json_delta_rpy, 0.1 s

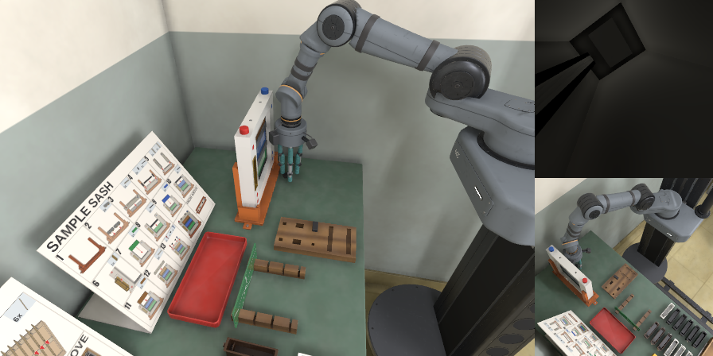R 552 -254 783, 0 0 -100, 10 -99 0, 42. Base. Camera 478 600 1468, 14 -76 -64, -99 -15 -3

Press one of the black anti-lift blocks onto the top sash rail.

{"arm": {"position": {"x": 0.5, "y": 0.1, "z": 0.4}, "grip": 0.02}}
